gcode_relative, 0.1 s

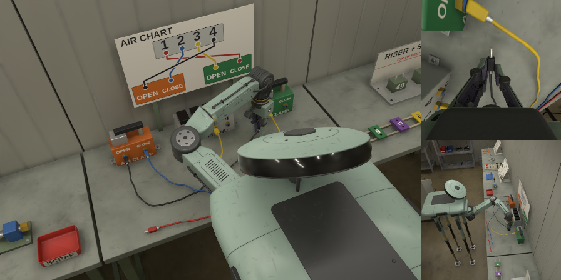R 693 -186 896, 0 0 -100, -90 -45 0, 14. Base. Camera -269 303 1996, 65 -19 -73, -36 -93 -7

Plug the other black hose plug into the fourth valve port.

G91 G1 X-1.1 Y5.5 Z11.7 A0.1 B-0.4 C3.8 S0.3
